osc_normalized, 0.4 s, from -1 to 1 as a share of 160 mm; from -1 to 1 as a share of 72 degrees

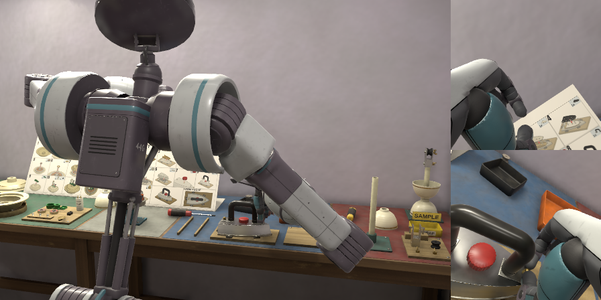R 639 -159 62, -1 1 -100, 100 -3 -1, 0, tips 24 46 133, 27 71 135, 9 54 89. L 848 246 343, 37 2 -93, -93 -4 -37, 5, tips 25 -40 134, 26 -77 136, 9 -54 92. Base. Camera -988 -625 677, 92 35 -20, 36 -93 0

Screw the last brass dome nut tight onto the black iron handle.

[-0.013, 0.001, 0.002, 0.001, -0.006, -0.338, 1.00, 0.005, 0.021, -0.008, 0.003, -0.017, -0.006, 0.000, 0.000, -0.007, 0.000, 0.000, 0.000, 0.000, 0.000, 0.000, 0.91, 0.000, 0.000, 0.000, 0.000, 0.000, 0.000, 0.000, 0.000, 0.000, 0.000, 0.000, 0.000]
